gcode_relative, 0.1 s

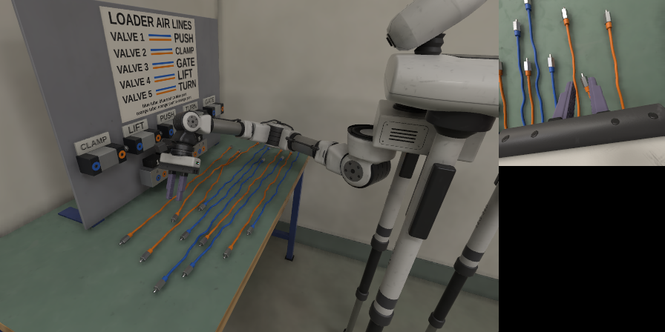R 736 241 80, -7 49 -87, 99 12 -2, 22. Base. Camera 276 750 503, 36 -82 -44, -91 -41 2

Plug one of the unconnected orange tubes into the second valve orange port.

G91 G1 X-0.4 Y0.1 Z-0.3 A0.1 B-0.2 C0.2 S22.0
